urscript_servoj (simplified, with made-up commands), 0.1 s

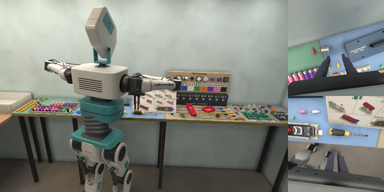R joints 80 41 -86 130 -97 93 -108, 321 -131 99, 0 0 -100, 28 -96 0, 12. L joints 109 75 -119 102 91 -75 39, 432 426 89, 6 -1 -100, 23 -97 2, 50. Torso joints 382. Base. Camera -900 -672 712, 87 34 -35, 37 -93 2
right: servoj([1.4036, 0.7186, -1.5069, 2.2717, -1.6971, 1.6158, -1.8785])
right: rq_move(230)
left: servoj([1.8972, 1.3147, -2.0799, 1.7873, 1.5885, -1.3100, 0.6803])
left: rq_move(156)
set_torso([0.382])
set_base([0.000, 0.000, 0.0000])

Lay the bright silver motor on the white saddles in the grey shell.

right: servoj([1.4014, 0.7184, -1.5092, 2.2697, -1.7003, 1.6143, -1.8803])
left: servoj([1.8771, 1.3895, -2.0687, 1.7478, 1.5041, -1.2299, 0.5746])
set_torso([0.383])
set_base([0.000, 0.000, 0.0004])
